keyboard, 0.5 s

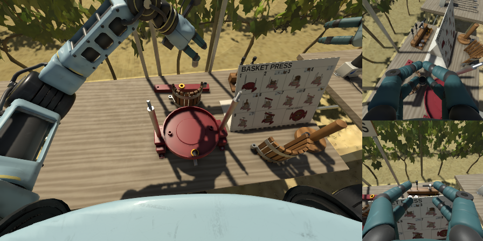R 445 204 419, -4 47 88, 100 0 5, 40, tips 19 -28 131, 19 28 131, -19 28 131, -19 -28 131. L 56 260 423, 63 71 33, 46 0 -89, 0, tips 19 6 130, 19 -7 130, -19 -13 132, -19 13 132. Base. Camera 602, 0 86 52, 100 0 0

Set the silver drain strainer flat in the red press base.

R> a1 x1 L> a1 B -2 49 4.7
